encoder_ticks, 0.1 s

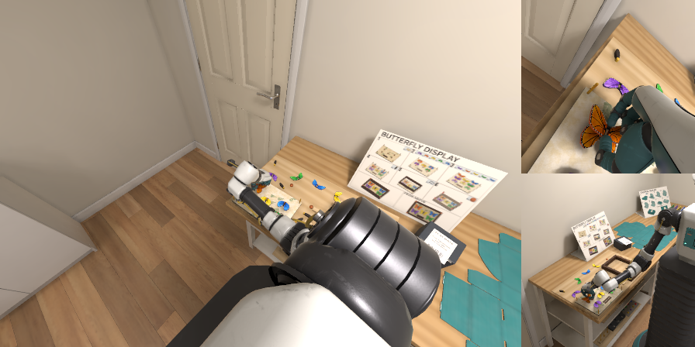R joints 10 16 82 -18 -86 81, 424 -434 37, 1 6 -100, 13 -99 -5, 6, tips 18 32 107, 18 61 108, 6 45 64, -10 42 58, -22 41 52. Torso joints 439. Base. Head -46 49. Camera 46 -61 739, 46 -47 -75, -72 -70 0
2157,2226,2986,1843,1073,2974,6,18,32,107,18,61,108,6,45,64,-10,42,58,-22,41,52,439,0,0,2048,1527,2601

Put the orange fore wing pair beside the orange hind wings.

2156,2225,2977,1841,1082,2977,0,18,34,105,18,57,106,6,45,64,-10,41,59,-21,40,53,439,0,0,2048,1527,2601
